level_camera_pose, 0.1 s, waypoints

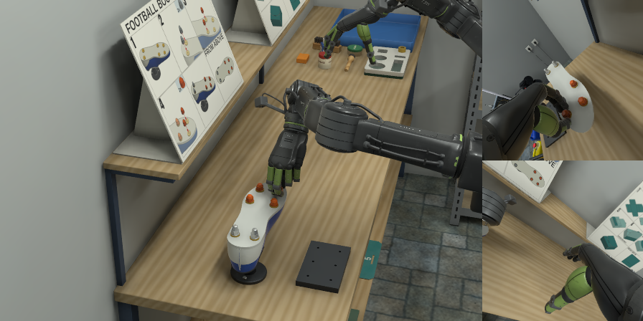R 273 712 1780, 0 100 0, -92 0 39, 96, tips 15 -12 123, 21 106 124, 4 106 125, -13 107 122, -28 104 102. L 89 932 1508, 0 100 0, 40 0 92, 18, tips 15 -31 124, 23 -63 125, 6 -63 125, -10 -41 66, -21 -39 60. Base. Camera 1074, 0 49 87, 100 0 0
R568678695500600500408500539096t500500500i500500500m500500500r500500500l500500500 L522733627500600500540500592018t500500500i500500500m500500500r500500500l500500500 B500500500

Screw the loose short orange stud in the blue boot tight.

L522733627500600500541500591010t500496500i500503500m500505500
